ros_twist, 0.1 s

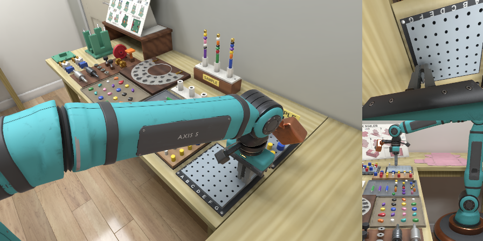R 579 -67 22, 0 0 -100, -8 100 0, 10. Camera 232 -296 565, 42 64 -65, 80 -59 -6

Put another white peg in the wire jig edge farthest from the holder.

twist: {linear: {x: 0.001, y: -0.001, z: -0.019}, angular: {x: 0.00, y: 0.00, z: 0.00}}
gripper: {position: 0.000}
